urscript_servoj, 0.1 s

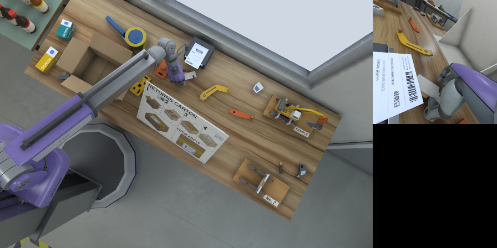R joints 19 75 308 -34 -88 127, 720 -352 7, 12 -8 -99, -74 -67 -3, 22, tips 16 20 106, 17 76 105, 6 36 86, -8 31 78, -18 32 70. Torso joints 694. Base. Camera 380 -542 1416, 9 4 -99, 46 -89 1
servoj([0.3347, 1.3057, 0.308, -0.5924, -1.5325, 2.2162])
rq_move(196)
set_thumb([0.016, 0.020, 0.106])
set_index([0.017, 0.076, 0.105])
set_middle([0.006, 0.036, 0.086])
set_ring([-0.008, 0.031, 0.078])
set_little([-0.018, 0.032, 0.070])
set_torso([0.694])
set_base([0.000, 0.000, 0.0000])

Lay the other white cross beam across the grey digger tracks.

servoj([0.3354, 1.2996, 0.310, -0.5922, -1.5271, 2.2197])
rq_move(194)
set_thumb([0.016, 0.019, 0.106])
set_middle([0.006, 0.035, 0.087])
set_ring([-0.009, 0.031, 0.077])
set_little([-0.018, 0.032, 0.071])
